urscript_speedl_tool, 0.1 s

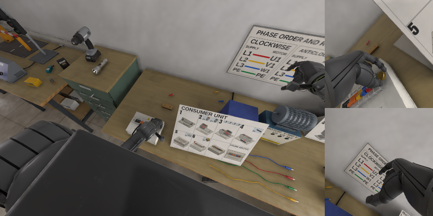R 453 310 321, 17 89 43, 33 -46 82, 42, tips 13 2 104, 13 77 105, 5 37 63, -8 34 56, -18 33 50. L -26 693 285, 0 100 1, -38 1 -93, 4, tips 2 -27 105, 25 -49 106, 6 -38 58, -8 -35 52, -18 -34 47. Base. Head 22 58. Camera 1552, 0 85 53, 100 0 0

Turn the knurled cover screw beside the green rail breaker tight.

speedl(in_tool([0.000, 0.000, 0.000, 0.00, 0.00, 0.00]), a=5) # right
rq_move(123) # right
set_thumb([0.000, 0.000, 0.000]) # right
set_index([0.000, 0.000, 0.000]) # right
set_middle([0.000, 0.000, 0.000]) # right
set_ring([0.000, 0.000, 0.000]) # right
set_little([0.000, 0.000, 0.000]) # right
speedl(in_tool([0.000, 0.000, 0.000, 0.00, 0.00, 0.00]), a=5) # left
rq_move(221) # left
set_thumb([0.042, 0.020, 0.001]) # left
set_index([-0.048, -0.024, 0.000]) # left
set_middle([0.000, 0.000, 0.000]) # left
set_ring([0.000, 0.000, 0.000]) # left
set_little([0.000, 0.000, 0.000]) # left
set_base([0.000, 0.000, 0.00])
set_head([0.00, 0.00])
